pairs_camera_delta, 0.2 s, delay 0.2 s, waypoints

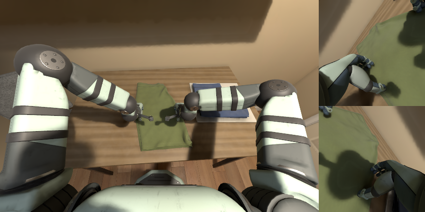R 103 48 690, 0 57 82, -3 -82 57, 63, tips 12 2 105, 18 77 106, 4 77 105, -11 77 102. L -107 48 684, 1 56 83, 0 83 -56, 63, tips 13 -1 104, 18 -77 106, 3 -77 105, -10 -77 103. Base. Head 0 55. Camera 1403, 0 -57 -82

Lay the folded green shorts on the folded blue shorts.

R: position x=-4 y=+1 z=+6 rotation rx=+0.0 ry=-0.1 rz=-0.2 grip=+1 thumb thumb_x=+0 thumb_y=+0 thumb_z=+0 index index_x=+0 index_y=+1 index_z=+0 middle middle_x=+0 middle_y=+0 middle_z=+0 ring ring_x=+0 ring_y=+0 ring_z=+0 | L: position x=+0 y=+9 z=+1 rotation rx=-0.4 ry=+0.0 rz=-0.4 grip=+1 thumb thumb_x=+0 thumb_y=+0 thumb_z=+0 index index_x=+0 index_y=+0 index_z=+0 middle middle_x=+0 middle_y=+0 middle_z=+0 ring ring_x=+0 ring_y=+0 ring_z=+0 | base forward=+0 left=+0 turn_left=+0.0
